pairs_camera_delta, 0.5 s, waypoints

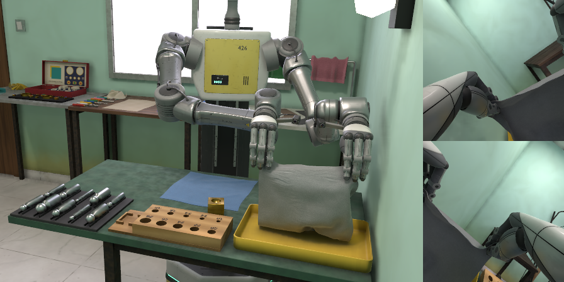R 133 57 1022, -14 95 -27, -16 -29 -94, 0, tips 17 43 135, 26 55 136, 6 51 135, -11 51 132. L 327 80 966, -14 95 -27, 16 29 94, 0, tips 17 -44 136, 25 -54 136, 6 -52 135, -11 -51 132. Base. Camera 1303, 2 -96 -28

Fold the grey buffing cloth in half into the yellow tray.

R: position x=-14 y=+49 z=-29 rotation rx=-3.2 ry=+0.1 rz=+0.3 thumb thumb_x=+2 thumb_y=+19 thumb_z=-8 index index_x=-4 index_y=-12 index_z=-5 middle middle_x=+0 middle_y=-4 middle_z=-2 ring ring_x=+0 ring_y=+0 ring_z=+0 | L: position x=-13 y=+48 z=-29 rotation rx=-3.5 ry=-0.6 rz=+0.6 thumb thumb_x=+3 thumb_y=-22 thumb_z=-8 index index_x=-3 index_y=+12 index_z=-4 middle middle_x=+0 middle_y=+5 middle_z=-2 | base forward=+0 left=+0 turn_left=+0.0
